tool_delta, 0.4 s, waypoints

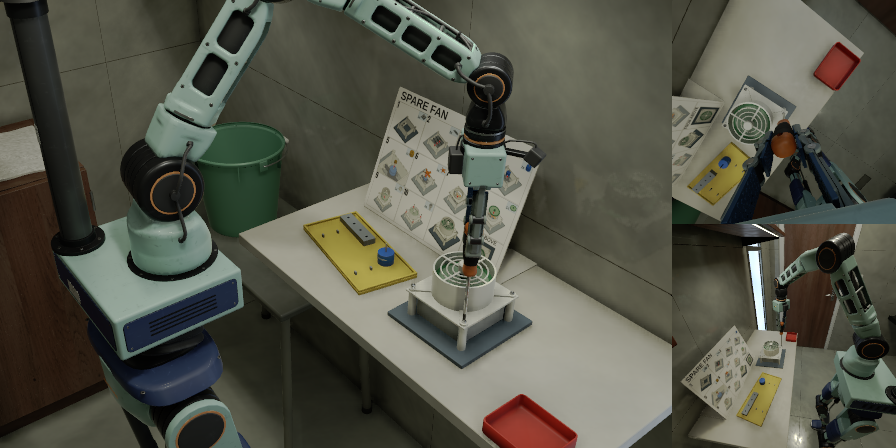R 227 700 1057, 0 100 0, -5 0 -100, 32. Base. Camera 955, 0 54 84, 100 0 0

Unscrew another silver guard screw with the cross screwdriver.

R500500504500500500468 B500500500
